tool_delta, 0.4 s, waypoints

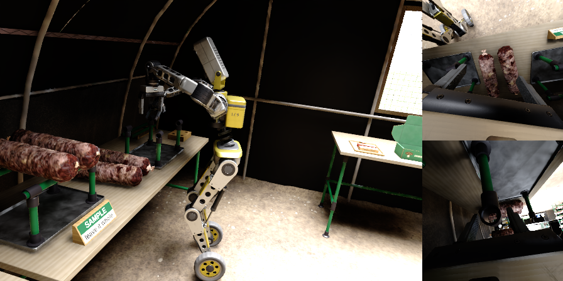R -353 528 2050, -20 67 -71, 96 1 -27, 60. L -261 344 1490, 0 100 0, -63 0 -78, 110. Base. Camera 732, 3 30 95, 99 -11 0

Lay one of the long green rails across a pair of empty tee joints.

R516489431501506500500 L500500500 B500500500
